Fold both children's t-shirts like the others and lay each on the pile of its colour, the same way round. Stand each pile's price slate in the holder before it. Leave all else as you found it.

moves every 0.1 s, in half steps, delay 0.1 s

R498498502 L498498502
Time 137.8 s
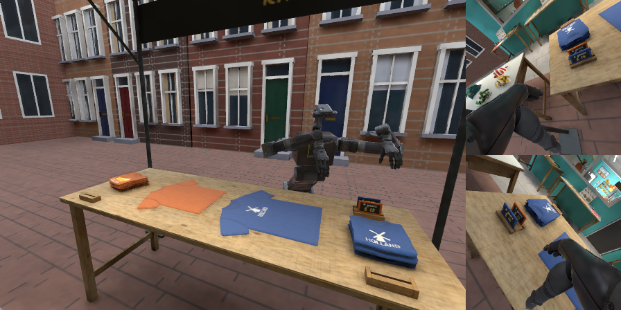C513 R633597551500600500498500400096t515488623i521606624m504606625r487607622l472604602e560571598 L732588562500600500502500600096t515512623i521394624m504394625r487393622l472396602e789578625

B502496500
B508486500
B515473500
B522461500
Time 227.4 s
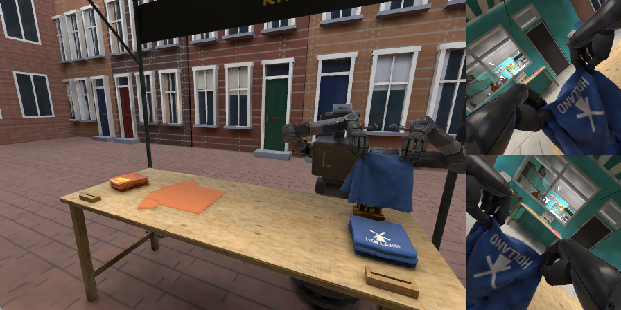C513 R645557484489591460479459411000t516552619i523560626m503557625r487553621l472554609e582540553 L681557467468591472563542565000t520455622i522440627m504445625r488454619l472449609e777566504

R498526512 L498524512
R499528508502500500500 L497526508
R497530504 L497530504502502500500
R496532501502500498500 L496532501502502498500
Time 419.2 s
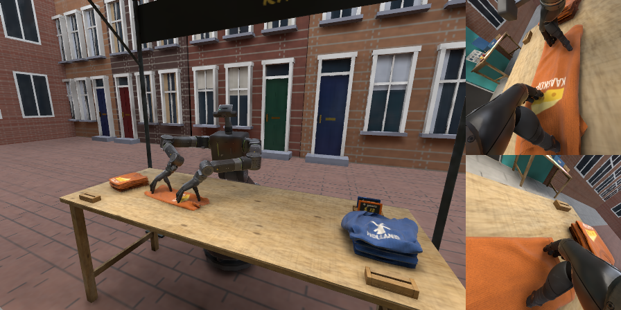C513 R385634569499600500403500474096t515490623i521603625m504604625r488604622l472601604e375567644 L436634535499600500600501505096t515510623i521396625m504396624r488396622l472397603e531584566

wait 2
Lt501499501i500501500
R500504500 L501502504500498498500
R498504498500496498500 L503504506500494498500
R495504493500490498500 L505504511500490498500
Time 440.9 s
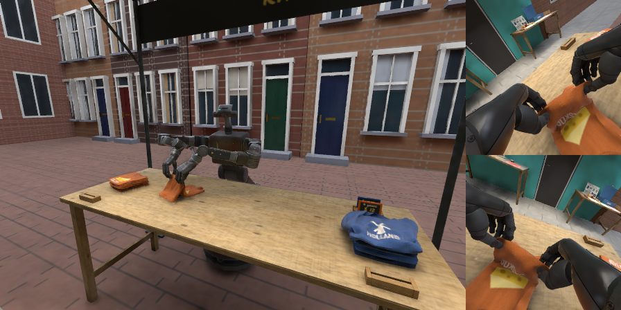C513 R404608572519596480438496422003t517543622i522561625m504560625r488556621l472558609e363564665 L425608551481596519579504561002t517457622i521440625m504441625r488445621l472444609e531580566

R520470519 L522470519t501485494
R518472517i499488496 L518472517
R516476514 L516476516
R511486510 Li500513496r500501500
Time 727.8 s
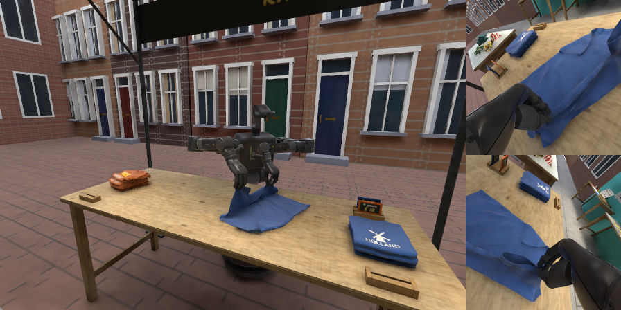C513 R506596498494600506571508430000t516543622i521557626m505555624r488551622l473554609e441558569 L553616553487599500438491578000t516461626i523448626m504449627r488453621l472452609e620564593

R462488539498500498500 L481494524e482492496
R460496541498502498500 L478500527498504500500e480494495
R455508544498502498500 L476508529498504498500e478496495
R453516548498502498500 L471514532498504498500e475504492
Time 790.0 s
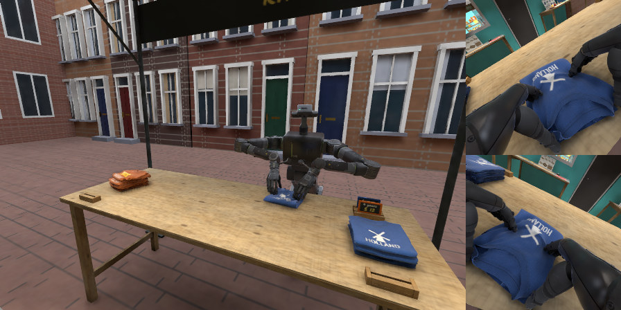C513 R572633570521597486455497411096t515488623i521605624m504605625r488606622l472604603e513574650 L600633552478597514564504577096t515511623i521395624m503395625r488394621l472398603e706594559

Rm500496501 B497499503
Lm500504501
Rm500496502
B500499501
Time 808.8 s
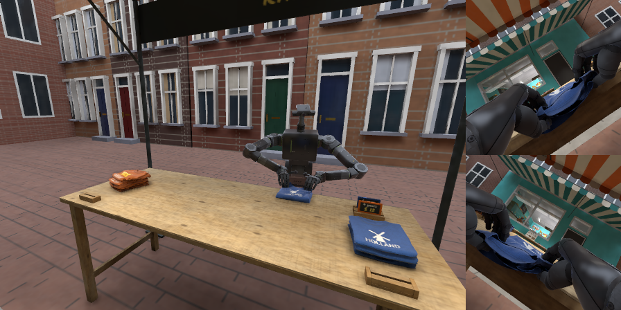C513 R591635589494564423485423437005t516539623i521559626m504559625r488554622l472554609e532589670 L620636578447562442535578551019t515470624i521435625m504436625r488436622l472435609e733619630

L501504506492500503500t500505501i500495501m500495501r500494500l500494500e501510506
L501506506492500503500t500506500i500495501m500495500r500494500l500493500
L501508504492500503500t500506500i500494501m500494500r500494500l500494500
L501508504491500505500t500505500r500495500l500495500
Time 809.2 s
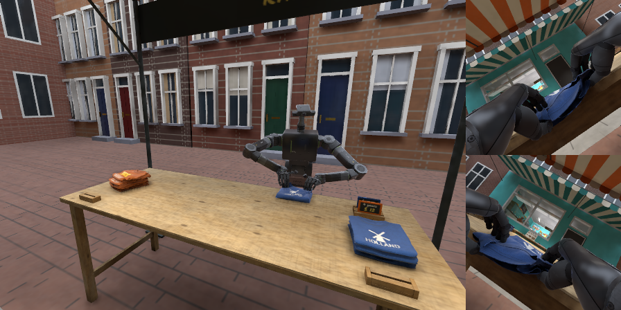C513 R591635589494564423485424437005t516539623i521559626m504559625r488554622l472554609e532590670 L621638579446557438533582547033t515477624i521429625m504429625r488429621l472427610e733622632

L502508502491500505500t500504500i500496500m500495500r500495500l500496500
L500508500489500507500t500504500i500496500m500496500r500496500l500496500
L498508500487500506500t500504500i500496500m500495500r500496500l501496500
L498512498485500506500t500505500i500496500r500496500l501496500
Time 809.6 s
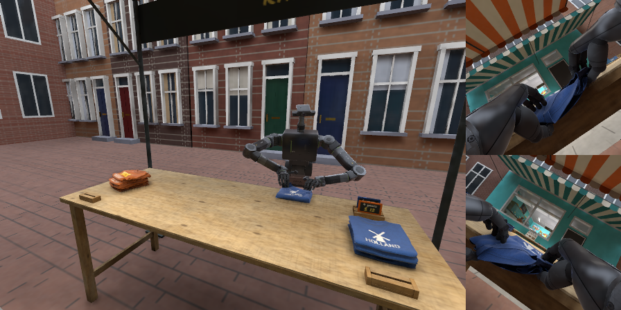C513 R591635589494564423485424437005t516539623i521559626m504559625r488554622l472554609e532590670 L620640579444549434529587539044t514482624i521423626m504423625r488423622l472421610e732625635

L499510496485500506500i500497500m500496500r500496500l501497500
L497510494485500506500t501505500i500496500m500496500r500496500l500495500
L497506494485500506500i500496500m500496500r500496500l500493500
L495504493487500506500t500505500i500495500m500496500r500496500l500495500
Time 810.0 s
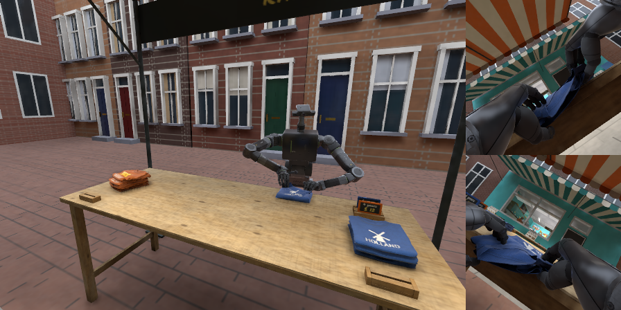C513 R591635589494564423485424437005t516539623i521559626m504559625r488554622l472554609e532590670 L620641577442540429526591531053t515487624i521419625m504419625r488419621l473415610e730629636

L495502493491500505500t500504500m500496500r500497500l500497500
L495500491494500503500t500505500i500496500m500496500r500496500l500498500
L495498491494500501500i500499500r500498500l500496499
L495498489494500501500t500505500i500495500m500496500r500495500
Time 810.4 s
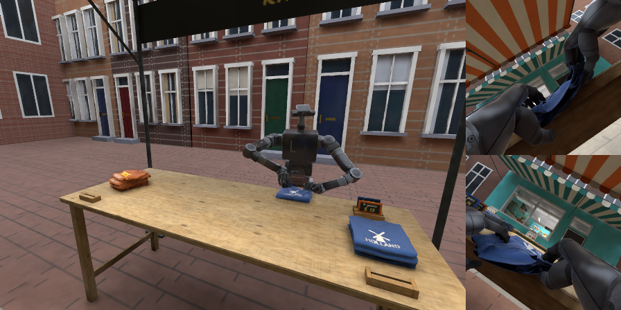C513 R591635589494564423485423437005t516539623i521559626m504559625r488554622l472554609e532590670 L619642575441534427524594525063t515492624i521415625m504414625r488414622l473410609e727630636

L495498489495500503500t500501500i500499500m500500501r500499500
L494498487495500503500t500503500i500496500m500497500r500497500
L494496487494500503500i500498500r500498500l500499500
L495496491
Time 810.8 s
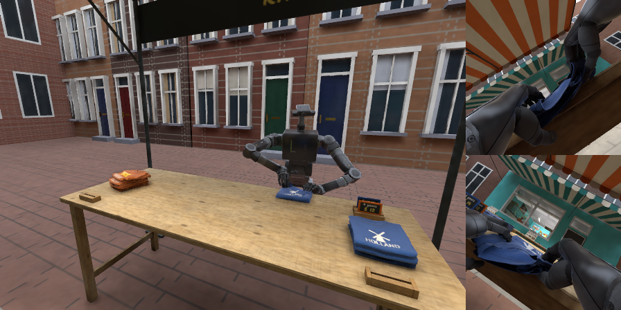C513 R591635589494564423485423437005t516539623i521559626m504559625r488554622l472554609e532590670 L618641572440531426522595522069t515495625i521411626m504411625r488411622l473409609e725630635

hold
hold
Lm500501500r500501500l499500500
L500496502t500497500i500501500r500505500l500503500
L501492504502500498500t500491500i500504500m500502500l500504500
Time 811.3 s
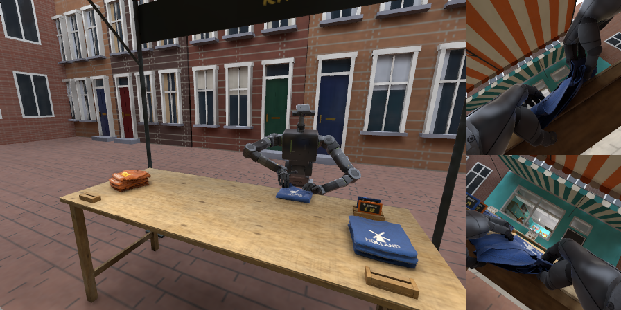C513 R591635589494564423485423437005t516539623i521559626m504559625r488554622l472554609e532590670 L617641572440530426522595521069t515495625i521411626m504411625r488412622l473412609e724630635

L501490504504498499500t500499500i500499500m500501500r500502500l500500499
L503490506504498499500t500494500i500504500m500503500r500503500l499501499
L501490506504500499500t501486499i500509500m500506500r500504500l499501499
L503490506505500497500t501476497i500514499m500508499l499501499
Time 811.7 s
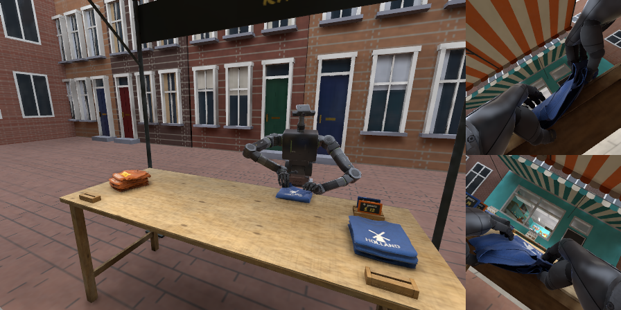C513 R591635589494564423485423437005t516539623i521559626m504559625r488554622l472554609e532590670 L618640573441534427523594525051t516483624i521419626m504416625r488417622l473419611e726630635

L501492506506500497500t501478496i500513499m500509499r500505500l499501498
L501492506506500497500t500487497i500509499m500508499r500507500l499502498
L501488504504500499500t500497499i500502500m500504500r500504500l499501498
L503486506504500499500t500504501i500497500m500500501r500501500
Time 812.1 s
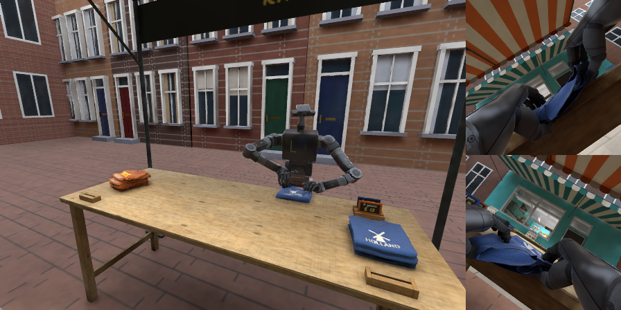C513 R591635589494564423485424437005t516539623i521559626m504558625r488554622l472554609e532590670 L618639574442538428525593529035t516475623i521427625m504424624r488423622l472421610e727629635

L503486506506500497500t499508501i500495500m500498501r500498500l500498500
L501492506509500495500t499507502i500498501m500500501r500501500l500501500
L500494502508500497500
L502494502506500497500t500499500i500502500m500502500r500503500l500501500
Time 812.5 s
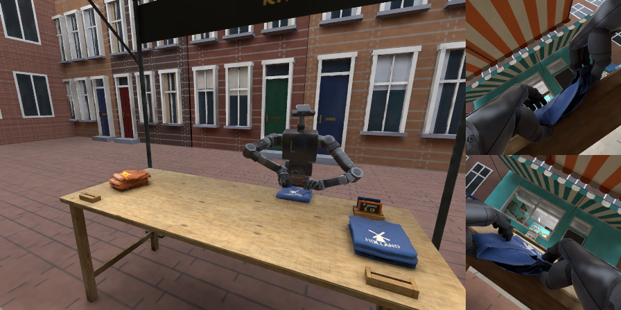C513 R591635589494564423485423437004t516539623i521559626m504558625r488554622l472554609e532590670 L618638574442543430526590533043t515482625i521424626m504423625r488423622l472422610e728628635

L502492502506500497500t501494499i500503500r500506500l500505500
L501490504506500497500t501485497i500507499m500504499r500506500l500506500
L499492504508500497500t502478495i500510498m500506499e506484489
L500492502509500495500t502479494i500511497m500507498r500503500l500503500e504484488
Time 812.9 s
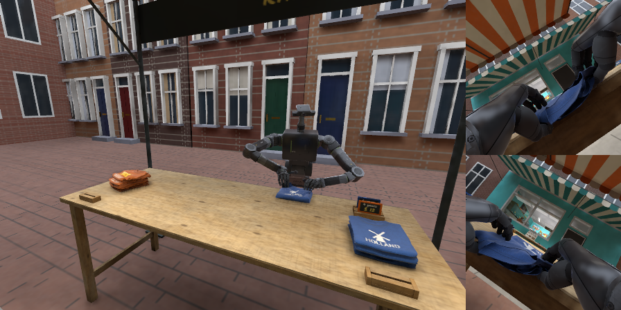C513 R591635589494564423485423437004t516539623i521559626m504558625r488554622l472554609e532590670 L619637575444548433529588539019t516464621i521433624m504429624r488430622l472427610e729626634

L500490502509500495500t501485496i500509498m500506499r500503500l500504500e503486490
L501492504509500495500i499507499m500505500r500504500l500505500
L501492504506500497500t500494499i499507499m500504500r500504500
L502492502506500497500t500494498i499508498m500504499r500504500l500504500
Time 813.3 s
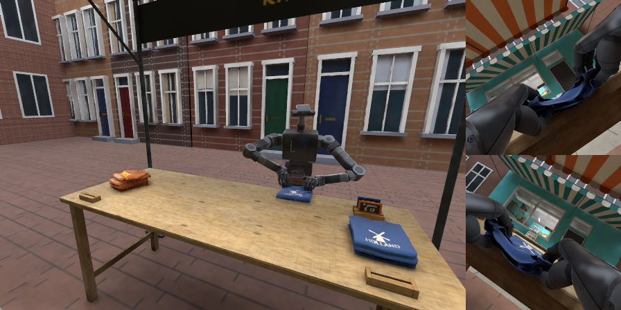C513 R591635589494564423485423437004t516539623i521559626m504558625r488554622l472554609e532589670 L619636575445553435531585543008t517458620i520436624m504434624r488433622l472432610e730624632

L500492500508500497500t500492497i500509498m500505499r500504500l500504500
L500492502509500495500
L500492502509500495500r500503500
L502494502508500497500t501491497i500510497m500504499l500502500
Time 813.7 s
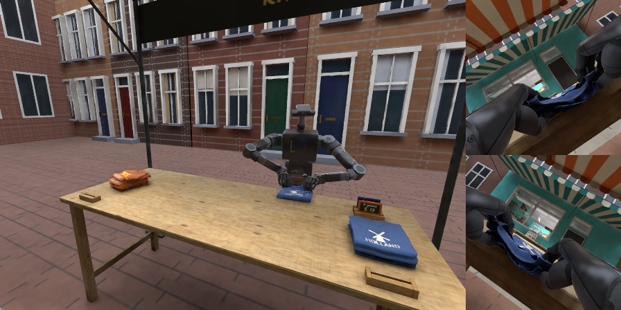C513 R591635589494564423485423437004t516539623i521559626m504558625r488554622l472554609e532590670 L619635575447559439533581549006t517457620i521437625m504436624r488438622l472436610e731621630

L502494502508500497500r500502500
L500496502506500497500t501490496r500502500
L500496502507500495500
L502496502507500495500i499511497l500501500
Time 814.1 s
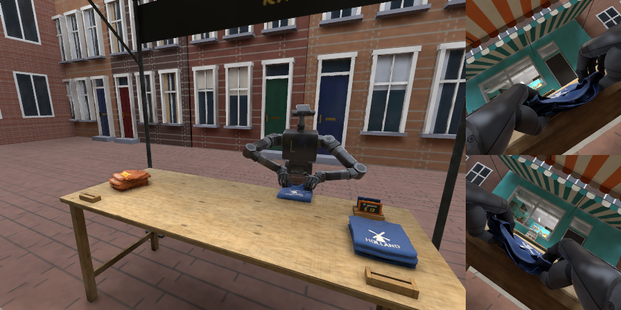C513 R591635589494564423485423437005t516539623i521559626m504558625r488554622l472554609e532590670 L619634576448563442535578552006t517457621i521437625m504437624r488439622l472437610e731619629

L502496502
L499498504502500500500t500490496m500504499
Lt500489496r500501500
L500498502
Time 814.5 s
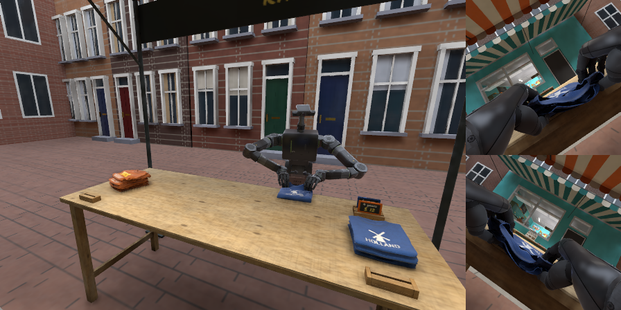C513 R591635589494564423485423437004t516539623i521559626m504558625r488554622l472554609e532590670 L619634576448564443536576554005t517457621i520437625m504437624r488440622l472438610e731618628

Li500511497m501504499r500502500l500501500
Lt501488496i500512497m501505499
Lt501488495
Lr500502499l501501500
Lt500487495i500513496m500505498l501502500
R500494500 L500490500
R500480498502500498500 L500478500
R498468498 L498466498502500498500t500486494i499513496m500506498r500502500
